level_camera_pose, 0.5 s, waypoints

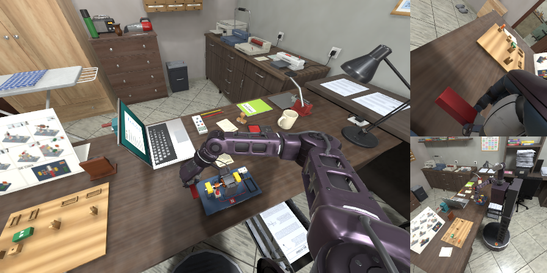R -51 506 246, 0 100 1, -92 0 -39, 7, tips 13 25 104, 13 52 106, 6 38 53, -8 35 47, -18 35 43. Base. Head -13 46. Camera 614, 0 72 70, 100 0 0
R487627312500600501408500461007t500500500i500500500m500500500r500500500l500500500 B500500500 E500500

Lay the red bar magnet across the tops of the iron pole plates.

R513614316501600501408501461000t502516495i503483493
